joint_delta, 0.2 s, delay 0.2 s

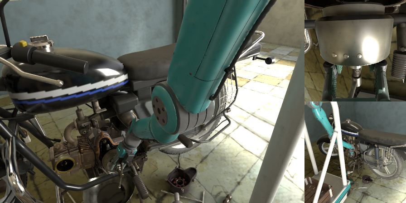R joints 17 17 37 39 -48 -25, 820 -45 378, 33 39 -86, -21 -86 -46, 41. Camera 257 211 1039, 65 -57 -49, -68 -73 -5

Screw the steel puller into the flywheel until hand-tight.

R499494511496501504460
